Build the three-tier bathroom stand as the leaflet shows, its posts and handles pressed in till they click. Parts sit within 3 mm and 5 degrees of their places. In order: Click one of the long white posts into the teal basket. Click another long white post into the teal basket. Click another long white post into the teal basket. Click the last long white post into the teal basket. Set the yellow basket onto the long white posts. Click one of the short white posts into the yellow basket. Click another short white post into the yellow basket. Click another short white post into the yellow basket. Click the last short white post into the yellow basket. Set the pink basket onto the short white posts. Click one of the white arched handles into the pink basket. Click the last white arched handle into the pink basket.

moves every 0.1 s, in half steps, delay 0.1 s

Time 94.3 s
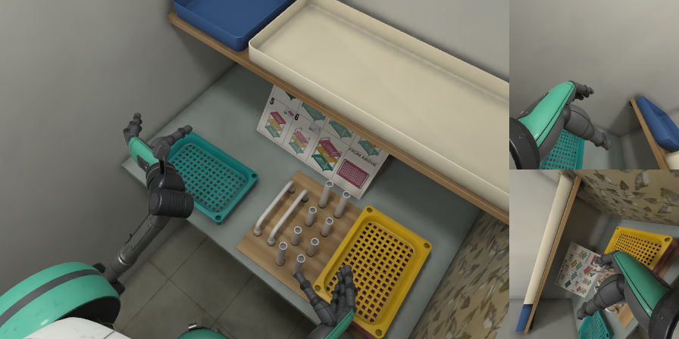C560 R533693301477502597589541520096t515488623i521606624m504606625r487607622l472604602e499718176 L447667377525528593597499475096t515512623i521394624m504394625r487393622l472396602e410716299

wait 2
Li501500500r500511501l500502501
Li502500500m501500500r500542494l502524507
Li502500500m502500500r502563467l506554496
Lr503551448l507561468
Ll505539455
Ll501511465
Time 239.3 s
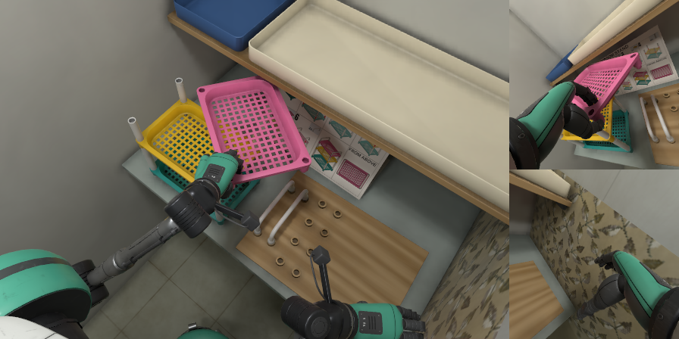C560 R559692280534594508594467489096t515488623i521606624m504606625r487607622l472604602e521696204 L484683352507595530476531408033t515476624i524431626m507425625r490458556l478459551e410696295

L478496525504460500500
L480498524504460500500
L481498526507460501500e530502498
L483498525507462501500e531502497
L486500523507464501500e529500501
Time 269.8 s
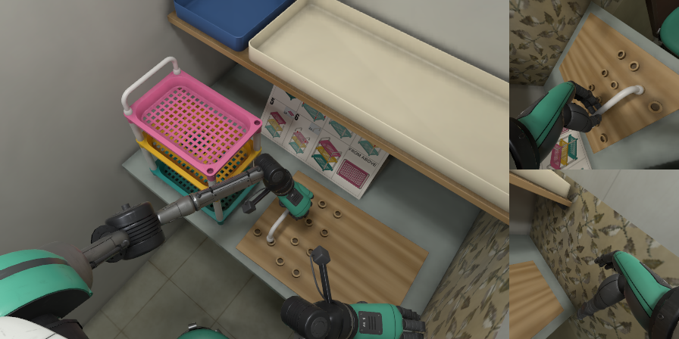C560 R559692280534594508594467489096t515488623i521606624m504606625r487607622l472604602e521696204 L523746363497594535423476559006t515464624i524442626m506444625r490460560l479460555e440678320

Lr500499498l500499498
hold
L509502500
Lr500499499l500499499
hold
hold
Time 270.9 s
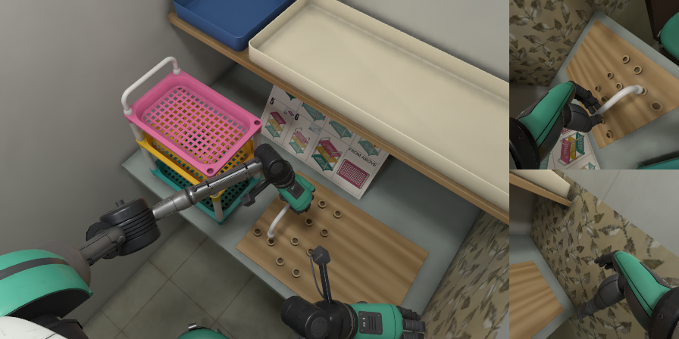C560 R559692280534594508594467489096t515488623i521606624m504606625r487607622l472604602e521696204 L523734363498594533423478559006t515463624i523442626m506444625r490458556l478458551e437677322

L490394507483498492500
L483392512478498490500
L480394513473498488500
L474396516469500485500
L468396516469500483500
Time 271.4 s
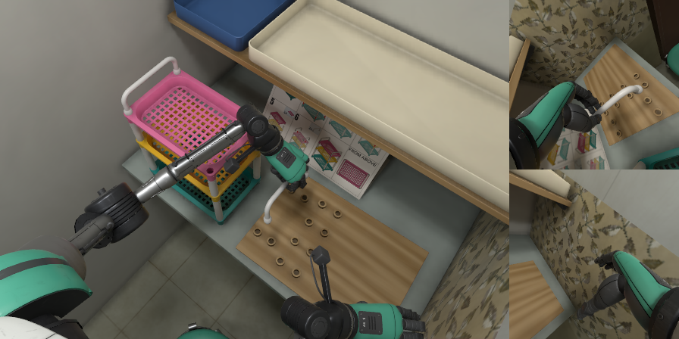C560 R559692280534594508594467489096t515488623i521606624m504606625r487607622l472604602e521696204 L517707365507598516420496560006t514463624i523442626m506444625r490458556l478458551e431673328

L464398518472500486500
L464400518479502487500
L461402521492502492500
L457406521504500500500
L453416523519498509500
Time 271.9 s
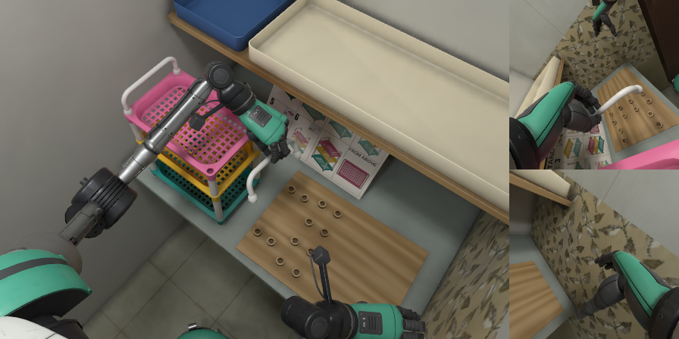C560 R559692280534594508594467489096t515488623i521606624m504606625r487607622l472604602e521696204 L506681369519598501422514560006t514463624i523442626m506444625r490458556l478458551e426668333

L451430523529498516500
L451444523532500519500
L452456525533500521500e460462519
L458474523530500519500e453460518
L465490520526500519500
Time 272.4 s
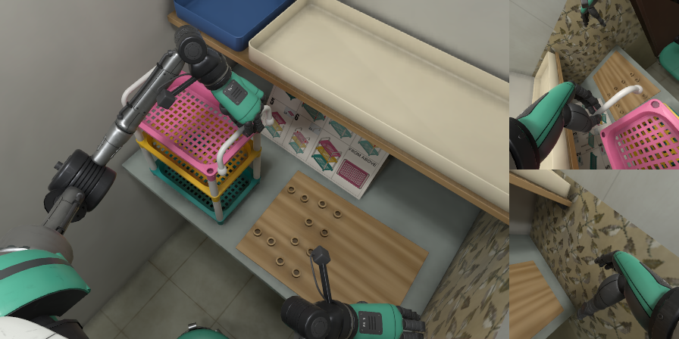C560 R559692280534594508594467489096t515488623i521606624m504606625r487607622l472604602e521696204 L490665376505596527421488560006t514463624i523442626m506444625r490458556l478458551e417659338

L479512511516500512500
L494526507
L505522502
L509510500501500502500
L508502499
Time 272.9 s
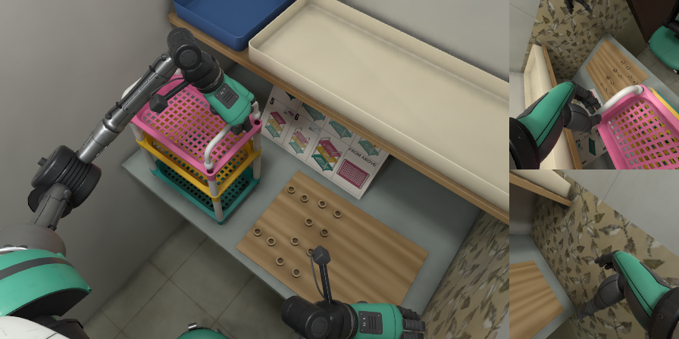C560 R559692280534594508594467489096t515488623i521606624m504606625r487607622l472604602e521696204 L485668378499593536422477558006t514463624i523442626m506444625r490458556l478458551e410657339

hold
L506500499500500500500
hold
L508500499
hold
Lt502482494i498512496r500499500
hold
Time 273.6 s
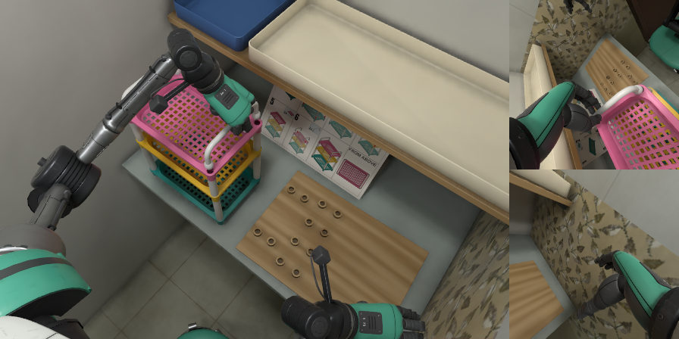C560 R559692280534594508594467489096t515488623i521606624m504606625r487607622l472604602e521696204 L485668378499593537422476558006t514463624i523442626m506444625r490458556l478458551e410657339

hold
hold
L508502499498500501500
L508504499497500499500
L509506500497500499500
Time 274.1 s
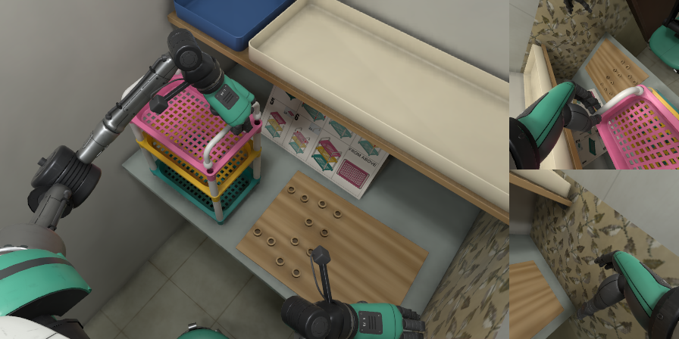C560 R559692280534594508594467489096t515488623i521606624m504606625r487607622l472604602e521696204 L485668378499593536422476558006t514464625i523443626m506444625r490457556l478458551e410657339

L509506500496500500500
L508508499
L508510499
L506514499
L506514499
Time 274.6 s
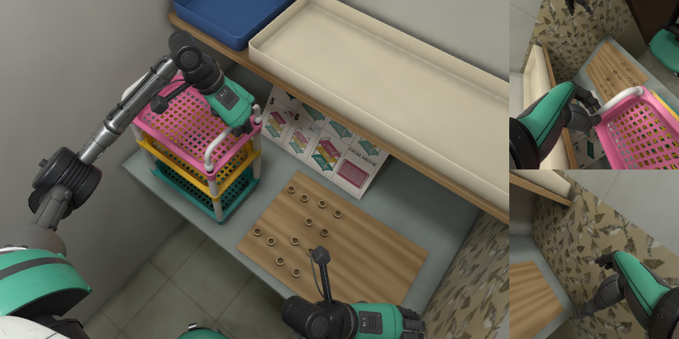C560 R559692280534594508594467489096t515488623i521606624m504606625r487607622l472604602e521696204 L485670378500594534422479559006t514464625i523443626m506444625r490457556l478458551e410658338

L508514499
L508514499
hold
hold
hold
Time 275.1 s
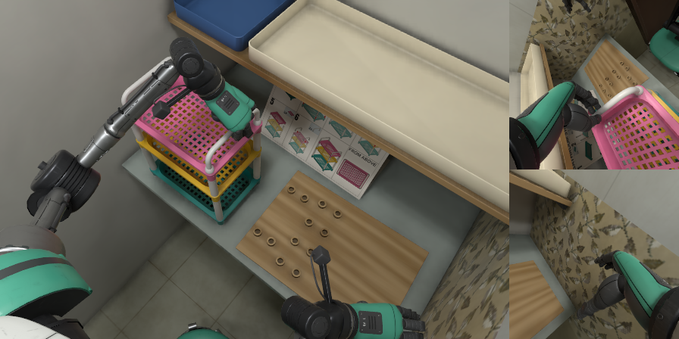C560 R559692280534594508594467489096t515488623i521606624m504606625r487607622l472604602e521696204 L485673378500594534422479559006t514464625i523442626m506444625r490457556l478458551e409659337

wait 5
L508498499
hold
hold
hold
L508510499t504479492i498514494m500508497
L508518499t504478491m500509496
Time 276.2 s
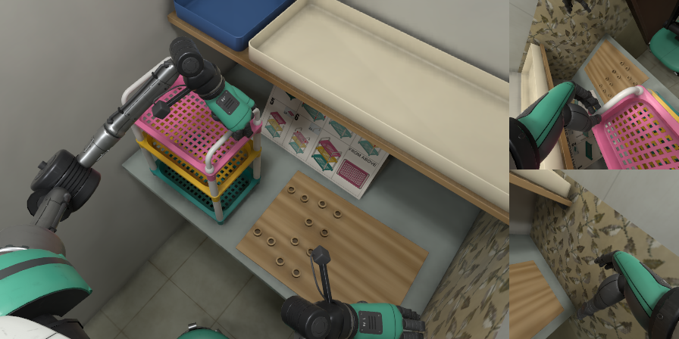C560 R559692280534594508594467489096t515488623i521606624m504606625r487607622l472604602e521696204 L485673378500594534422479559006t514464625i523442626m506444625r490457556l478458551e409659338

L506522499t504477491i498515494
L507528501
L507528501t505476491i498513495m499508497
Lt504475490i498511496m499509496
L505526502
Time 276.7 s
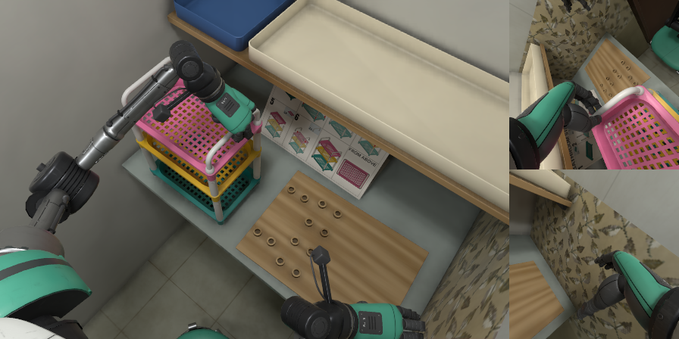C560 R559692280534594509594467489096t515488623i521606624m504606625r487607622l472604602e521696204 L486674378501594535421479558006t514465625i524444625m506445624r490457556l478458551e409660337

hold
L505524502
L505516502
L505506502
L507498501
L507492501
L508492499i497513495m499510495
L508494499
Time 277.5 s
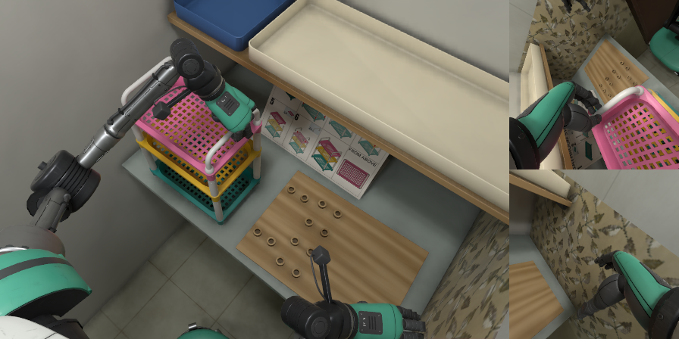C560 R559692280534594508594467489096t515488623i521606624m504606625r487607622l472604602e521696203 L485673378500594534422479559005t514464624i525443626m506444625r490457556l478458551e409659337

hold
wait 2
L509502500t501488496i498507497m500505497
L509506500t501500500i500501500m500501500
Lt500501500i500499500m500499500
L508500499t500501500i500499500m500498500
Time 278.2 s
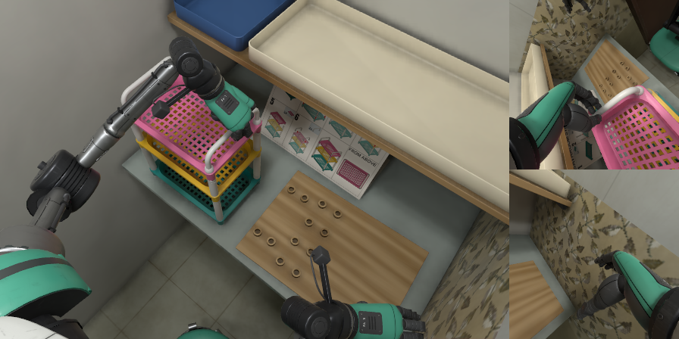C560 R559692280534594508594467489096t515488623i521606624m504606625r487607622l472604602e521696204 L485673378500594534422479559006t514464624i524442626m506444625r490457556l478458551e409659337

L508482499t500501500i500498500m500498500
L508464499t500502500i500497500m500497500
L501454488495498498500t500508500i500492499m500492500r500501502l501502502
L493458479486496493500t500513500i499488499m500487500r500502506l500501502
L478468466475496489500t501516499i499484499m500483500r500501505l500501504e460492498
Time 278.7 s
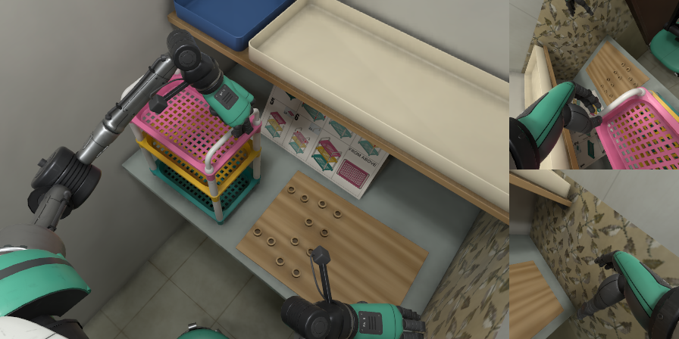C560 R559692280534594508594467489096t515488623i521606624m504606625r487607622l472604602e521696204 L485667377500594533421480558015t514468625i525438626m506439625r490457557l478458551e410657338

L472478456469496485500t501517500i499483500m500482500r500501503l500501503e444496492
L468484451464496483500t500518500i500483500m500482500r500500502l501502505e440508483
L466488447463496481500t500518500i500483500m500483500r500500502l501501504
L463488444464496483500r500500502l501501504
L458488440466498482500m500494500r500500502
